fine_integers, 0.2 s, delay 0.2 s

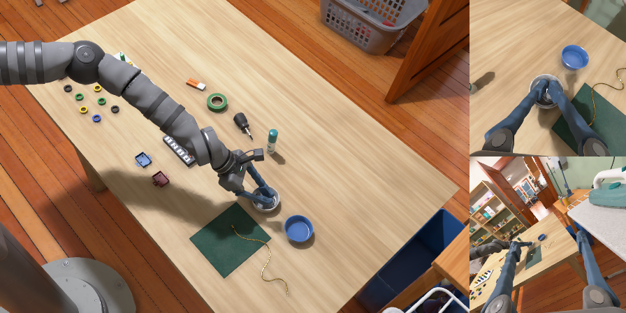R 324 -545 244, 96 19 -19, 9 -91 -41, 124. L 699 -194 29, 51 -46 -73, -67 -74 0, 3. Camera 305 -643 1159, 28 45 -85, 88 -47 4
32416,-54455,24357,-21509,2554,-17004,12400,69915,-19377,2922,25197,-9735,9948,294

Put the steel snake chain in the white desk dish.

32413,-54453,24359,-21509,2553,-17005,12400,69915,-19376,3122,25195,-9733,9946,1300
